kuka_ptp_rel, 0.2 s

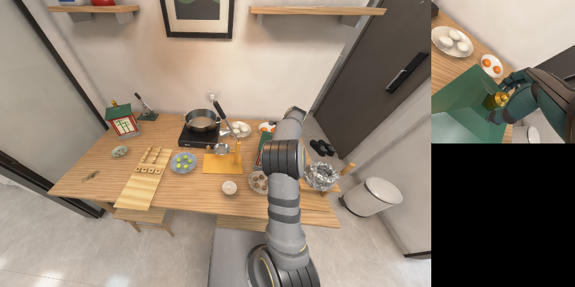R joints -17 39 -43 79 39 37 -18, 625 -116 271, 0 0 -100, 96 -29 0, 48, tips 13 9 105, 20 70 106, 6 70 105. Torso joints 565. Base. Head 6 46. Camera 20 167 789, 69 7 -72, 10 -100 0

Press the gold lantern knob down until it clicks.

PTP_REL {A1 -0.12, A2 -0.07, A3 -0.11, A4 -0.08, A5 -0.13, A6 0.16, A7 0.17}
GRIP(50.0)
